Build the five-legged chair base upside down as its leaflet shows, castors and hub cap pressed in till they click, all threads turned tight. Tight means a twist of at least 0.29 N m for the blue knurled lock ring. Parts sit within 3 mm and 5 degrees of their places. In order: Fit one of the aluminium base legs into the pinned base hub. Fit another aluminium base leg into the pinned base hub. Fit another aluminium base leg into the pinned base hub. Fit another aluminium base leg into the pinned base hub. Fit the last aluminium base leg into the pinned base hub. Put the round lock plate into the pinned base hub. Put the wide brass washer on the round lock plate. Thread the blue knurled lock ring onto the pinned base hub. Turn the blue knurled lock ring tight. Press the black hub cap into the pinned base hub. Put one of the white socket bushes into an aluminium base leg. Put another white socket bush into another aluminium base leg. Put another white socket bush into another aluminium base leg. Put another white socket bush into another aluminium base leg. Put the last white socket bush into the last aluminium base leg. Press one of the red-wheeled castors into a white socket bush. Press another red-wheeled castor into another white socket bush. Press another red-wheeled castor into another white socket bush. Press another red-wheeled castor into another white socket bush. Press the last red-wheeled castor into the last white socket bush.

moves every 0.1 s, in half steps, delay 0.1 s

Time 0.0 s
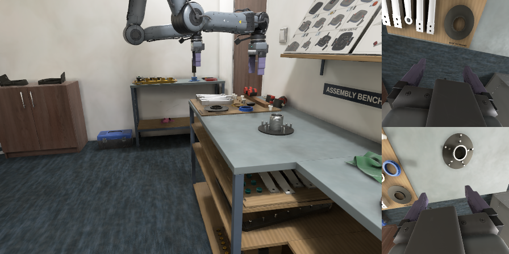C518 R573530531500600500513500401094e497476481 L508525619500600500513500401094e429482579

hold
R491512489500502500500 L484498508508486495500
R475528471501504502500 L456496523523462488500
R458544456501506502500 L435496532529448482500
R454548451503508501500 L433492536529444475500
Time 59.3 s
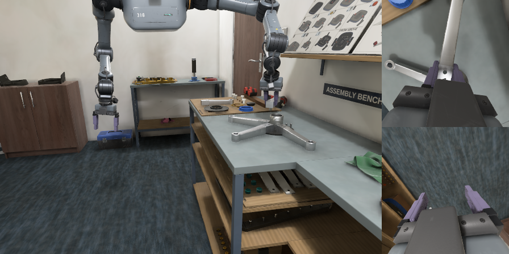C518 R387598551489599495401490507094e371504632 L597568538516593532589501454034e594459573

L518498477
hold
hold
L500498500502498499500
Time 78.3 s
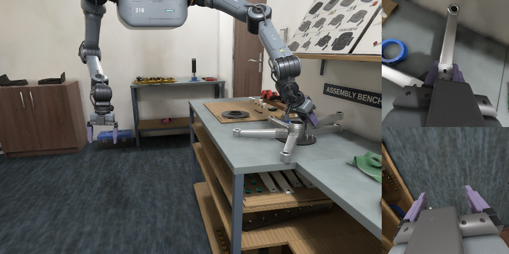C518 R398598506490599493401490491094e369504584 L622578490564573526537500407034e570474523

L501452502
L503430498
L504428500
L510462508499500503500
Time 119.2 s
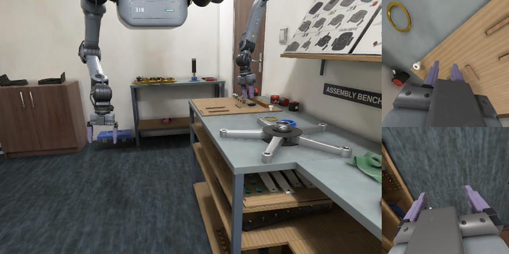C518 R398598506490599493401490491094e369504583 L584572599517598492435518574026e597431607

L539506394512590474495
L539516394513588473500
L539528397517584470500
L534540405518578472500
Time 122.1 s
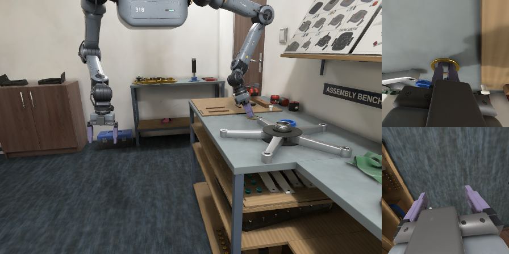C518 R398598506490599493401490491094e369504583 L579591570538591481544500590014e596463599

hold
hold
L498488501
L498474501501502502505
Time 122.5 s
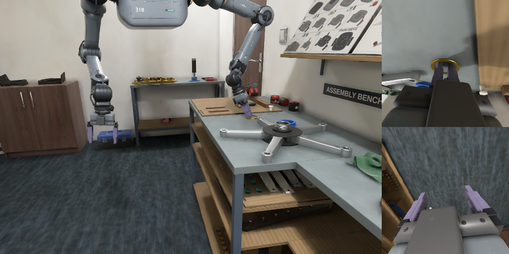C518 R398598506490599493401490491094e369504583 L578591570538591481545500590015e595463599

L500466500510512508500
L499466498518524517540
L507478493527538528540
L515492493532548536540
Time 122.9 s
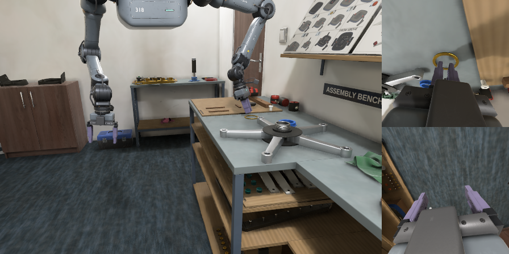C518 R398598506490599493401490491094e369504583 L577584571530594484553497585021e598454601

L518496495527542535540
L515498498520532528540
L509498499512520519500
hold
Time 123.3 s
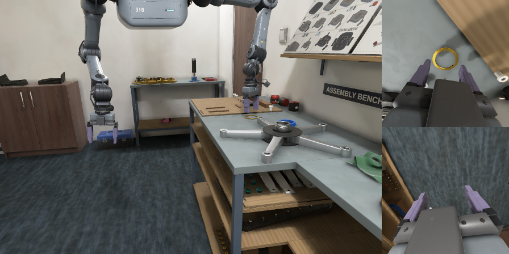C518 R398598506490599493401490491094e369504583 L580583570503600498577498564079e599446600

hold
L499526498
L499548498
L496546500
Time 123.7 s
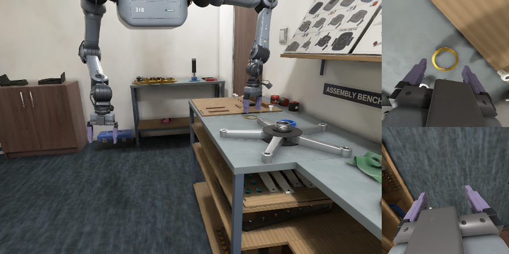C518 R398598506490599493401490491094e369503583 L580585569500600500579500561090e599448599

L498530501
L501514502
hold
hold
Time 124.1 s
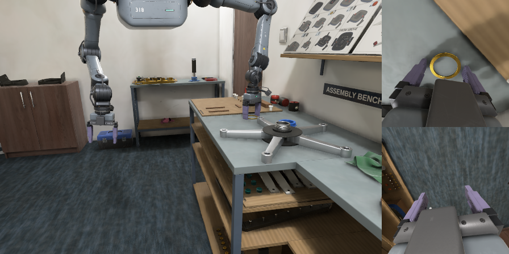C518 R398598506490599493401490491094e369504583 L580592569500600500579500561090e598454597

L500500500500502500460
L500500500500502500460
L499500498500500500460
hold
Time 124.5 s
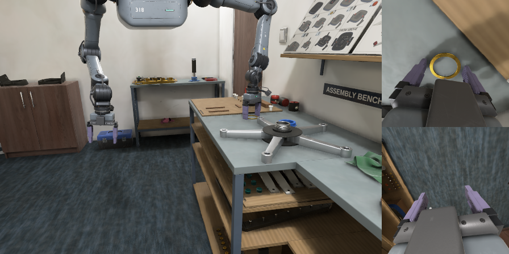C518 R398598506490599493401490491094e369504583 L580592570500600500580500560083e598454597

L500500500500500500460
L500500500500500500490
L500500500500500500490
L500500500500500500490
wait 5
L502472496
L501442487
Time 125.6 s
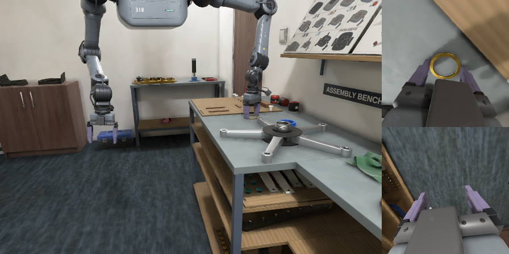C518 R398598506490599493401490491094e369504583 L580592569500600500580500561075e598454597

L506424461
L505416430
L507424406
L509440390
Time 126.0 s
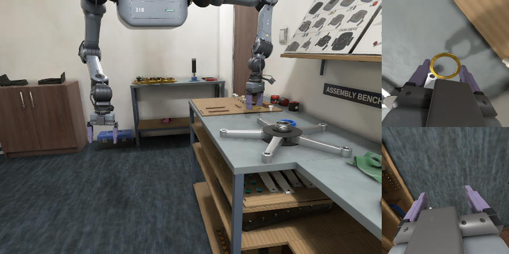C518 R398598506490599493401490491094e369504583 L581575558500600500580500561075e599444599

L509460380
L511478375e504550436
L509492373
L510498370501500497500
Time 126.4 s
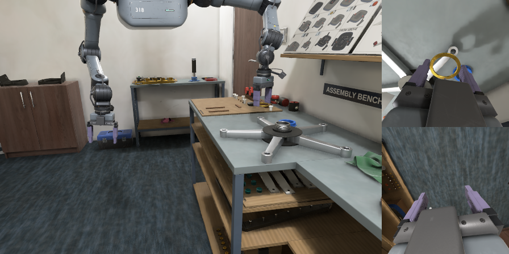C518 R398598506490599493401490491094e369504583 L583567531500600500579500561075e600451590

L509502373
L509504373
L510508378
L509512388
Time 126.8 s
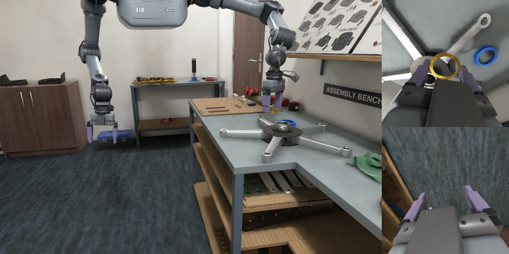C518 R398598506490599493401490491094e369504583 L586568503500600501579499561075e598463570

L505510414
L504508443
L504506473499500498500
hold
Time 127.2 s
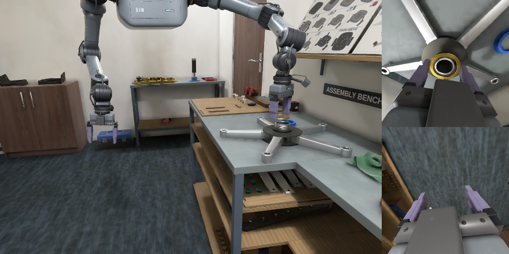C518 R398598506490599493401490491094e369504583 L587570486501600501579499561075e592469552

hold
hold
L509508492
L516518485
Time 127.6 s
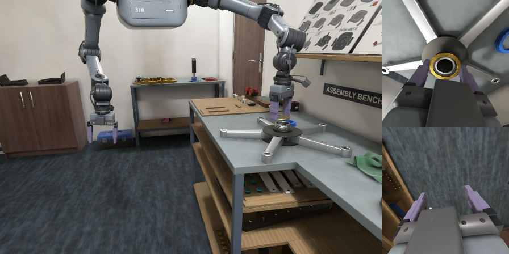C518 R398598506490599493401490491094e369504583 L587570486501600500579499561075e591470552

L510520489
L502518496
L500518500
L501520502
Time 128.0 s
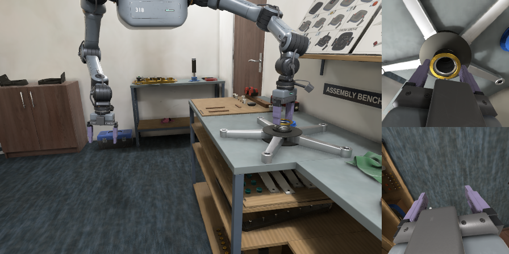C518 R398598506490599493401490491094e369504583 L589574484501600500579499561075e589471549

L500526500
L500530500
L498520501
hold
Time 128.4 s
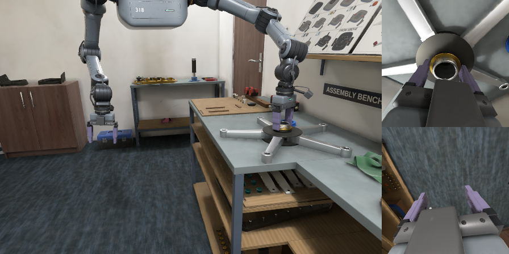C518 R398598506490599493401490491094e369504583 L589580484501600500579499561075e588474547

hold
hold
L500500500500500500516
hold
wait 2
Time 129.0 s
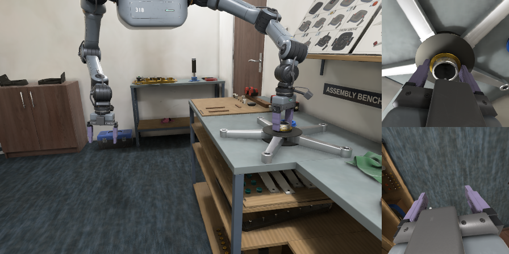C518 R398598506490599493401490491094e369504583 L589580484501600500579499561075e587474548

hold
hold
L500496500
L500474500
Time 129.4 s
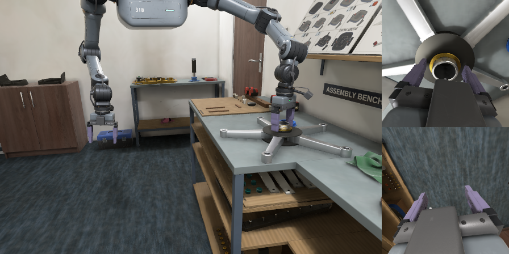C518 R398598506490599493401490491094e369504583 L589580484501600500579499561091e587474548

L498448504499498498500
L485436521498492494500
L472440549498484489485
L468460584495472482500e533470574
